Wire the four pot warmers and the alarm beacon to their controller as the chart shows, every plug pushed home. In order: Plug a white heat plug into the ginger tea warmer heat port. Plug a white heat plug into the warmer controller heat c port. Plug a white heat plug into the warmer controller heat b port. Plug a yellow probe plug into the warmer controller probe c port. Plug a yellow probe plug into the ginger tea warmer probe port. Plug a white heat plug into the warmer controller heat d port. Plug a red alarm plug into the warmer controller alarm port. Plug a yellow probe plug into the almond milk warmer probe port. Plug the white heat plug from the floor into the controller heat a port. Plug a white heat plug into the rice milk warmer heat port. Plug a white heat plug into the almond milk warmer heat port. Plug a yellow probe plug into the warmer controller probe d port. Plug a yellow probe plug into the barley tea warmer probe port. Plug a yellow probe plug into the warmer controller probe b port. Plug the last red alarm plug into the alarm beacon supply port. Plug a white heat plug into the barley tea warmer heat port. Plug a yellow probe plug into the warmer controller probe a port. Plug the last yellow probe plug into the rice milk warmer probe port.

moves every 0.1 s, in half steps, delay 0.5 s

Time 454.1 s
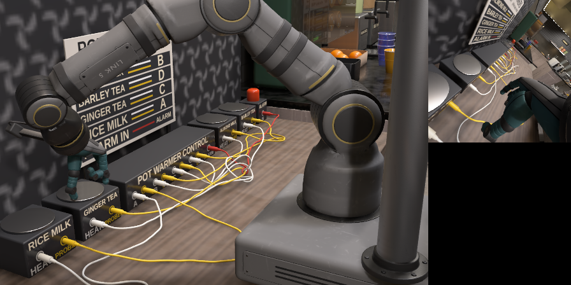C519 R443591463492600504551501586055t514494604i512587604m505537562e505513455

hold
hold
hold
hold
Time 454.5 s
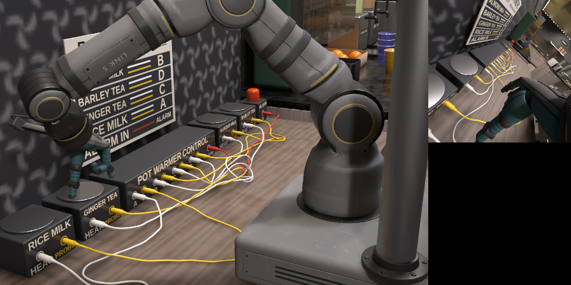C519 R443590463493600504551500586061t513489603i512589604m505537562e506513455

hold
hold
hold
hold
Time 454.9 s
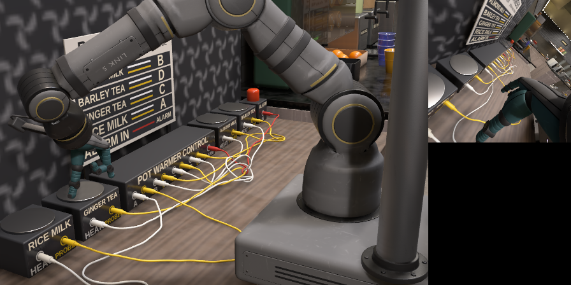C519 R443590463493600504551500586061t513489603i512589604m505537562e506513455

hold
hold
hold
